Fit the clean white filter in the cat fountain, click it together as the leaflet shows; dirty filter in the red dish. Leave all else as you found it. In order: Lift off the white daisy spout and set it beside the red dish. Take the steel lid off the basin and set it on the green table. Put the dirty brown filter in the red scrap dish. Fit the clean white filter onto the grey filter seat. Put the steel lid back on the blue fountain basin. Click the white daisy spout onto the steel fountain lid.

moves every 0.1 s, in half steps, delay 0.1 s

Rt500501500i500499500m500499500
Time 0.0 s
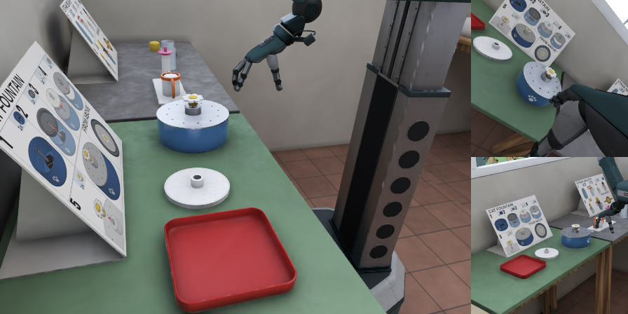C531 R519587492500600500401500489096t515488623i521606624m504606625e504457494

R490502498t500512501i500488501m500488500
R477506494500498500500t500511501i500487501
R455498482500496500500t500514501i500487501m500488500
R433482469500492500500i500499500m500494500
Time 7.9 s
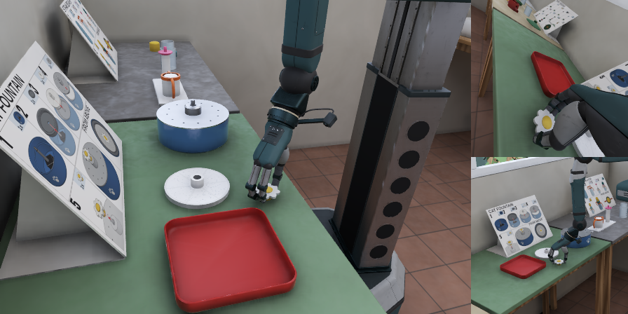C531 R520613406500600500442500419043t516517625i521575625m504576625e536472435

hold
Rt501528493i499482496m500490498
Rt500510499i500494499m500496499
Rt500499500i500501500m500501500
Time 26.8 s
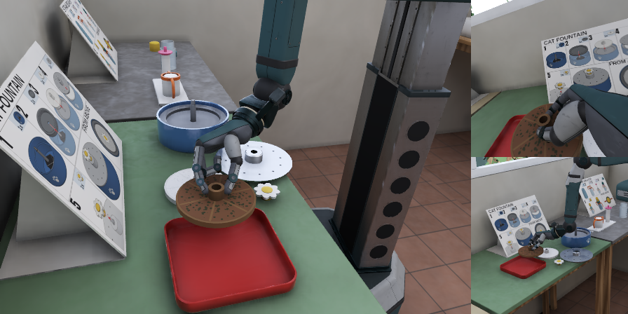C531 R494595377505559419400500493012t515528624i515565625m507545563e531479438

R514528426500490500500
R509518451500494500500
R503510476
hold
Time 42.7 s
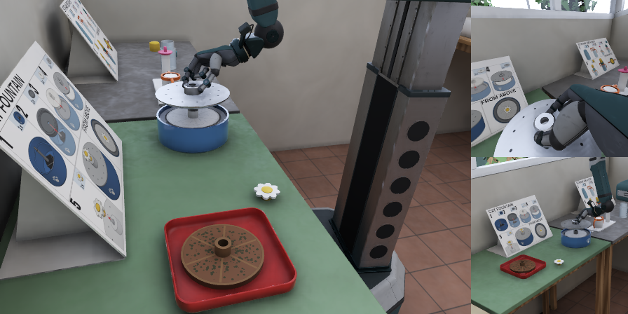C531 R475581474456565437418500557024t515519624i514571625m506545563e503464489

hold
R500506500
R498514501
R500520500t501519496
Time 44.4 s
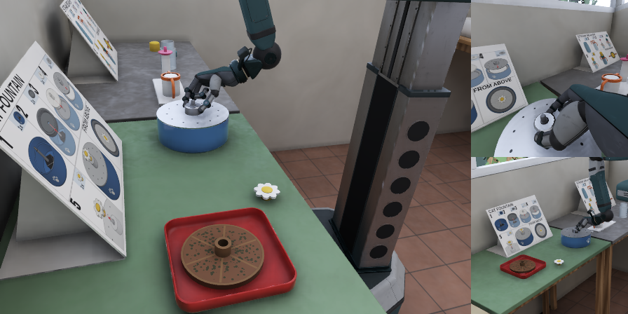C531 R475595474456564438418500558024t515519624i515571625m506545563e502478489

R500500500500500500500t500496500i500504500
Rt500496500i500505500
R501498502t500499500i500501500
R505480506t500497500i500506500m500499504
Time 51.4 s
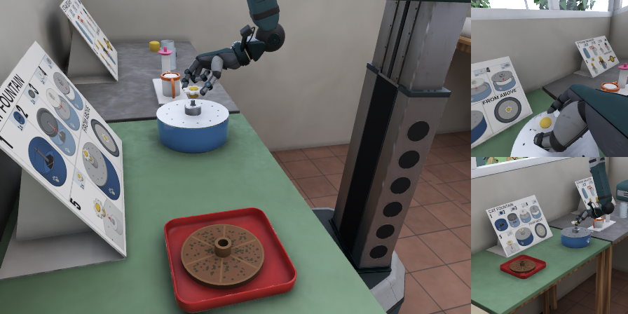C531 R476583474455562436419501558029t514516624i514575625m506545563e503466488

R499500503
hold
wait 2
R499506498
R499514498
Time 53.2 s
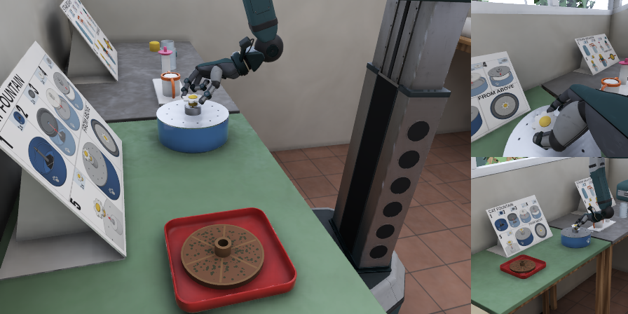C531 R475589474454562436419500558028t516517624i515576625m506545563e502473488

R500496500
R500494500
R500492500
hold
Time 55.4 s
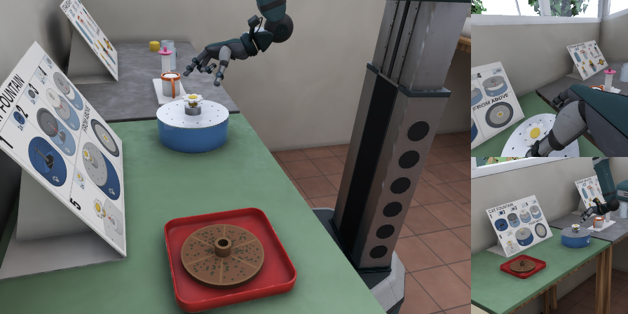C531 R482576483451563440423500564068t515491624i515603624m506544574e503463493

R544452561501516502500
R532468542500512500500
R515484521
hold
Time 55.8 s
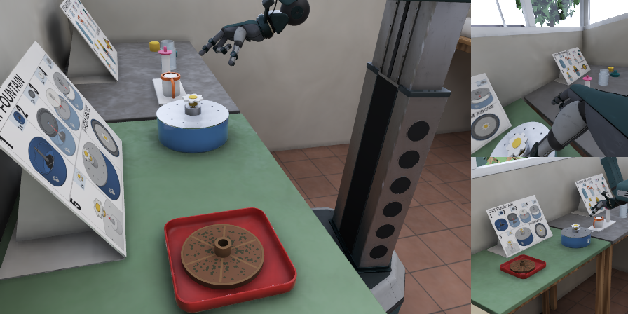C531 R490567494445563445430500571071t515488623i515606624m506544574e504456503

R501500502
hold
hold
hold
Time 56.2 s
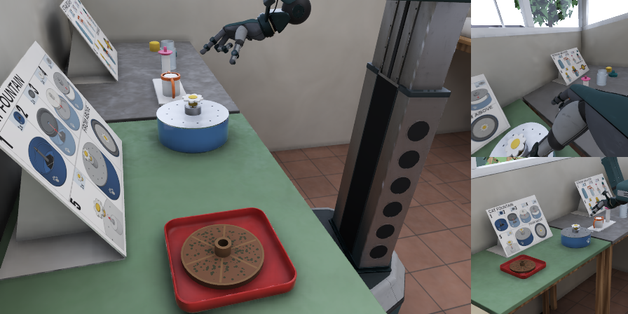C531 R490567494445563446430500572071t515488623i515606624m506544574e504456503

hold
hold
hold
hold
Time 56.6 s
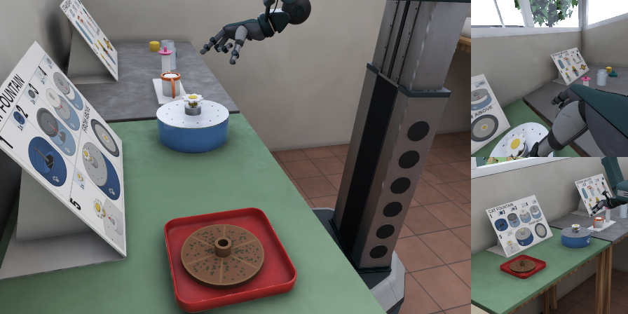C531 R490567494444563446430500572071t515488623i515606624m506544574e504456503

hold
hold
hold
hold
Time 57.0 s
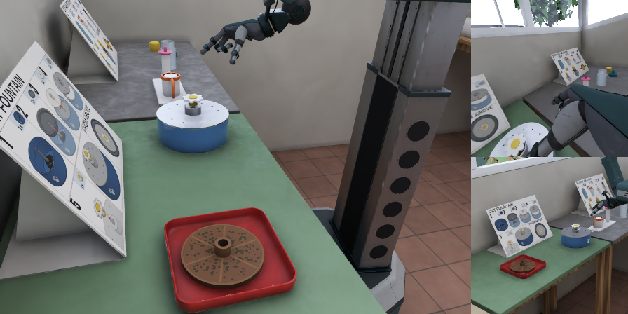C531 R490567494445563446430500572071t515488623i515606624m506544574e504456503

done
